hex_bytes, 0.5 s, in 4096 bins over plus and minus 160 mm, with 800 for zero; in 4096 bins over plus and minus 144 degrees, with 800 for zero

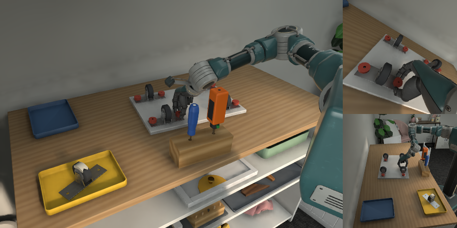R 45 518 826, -8 100 -3, -30 1 95, 28, tips 15 26 124, 24 69 125, 6 69 125, -9 41 58, -22 41 53. Base. Camera 557, 1 54 84, 100 -3 0

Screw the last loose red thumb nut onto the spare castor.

7F58058018388035B9F7A82194378C7EE75F7D47FF76A7C17F480184A8087EB844800800800
